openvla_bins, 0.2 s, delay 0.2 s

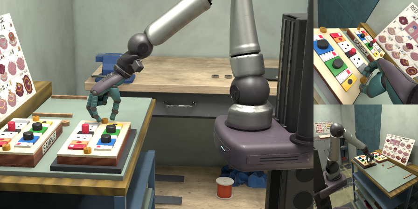R -155 36 1503, 0 95 30, -97 7 -21, 26, tips 15 26 124, 23 67 125, 7 68 125, -10 40 66, -21 39 59. Base. Camera 547, 0 -96 -29

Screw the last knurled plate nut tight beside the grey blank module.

128 127 129 128 62 107 70 128 128 128 128 128 128 128 128 128 128 128 128 128 128 128 128 128 128
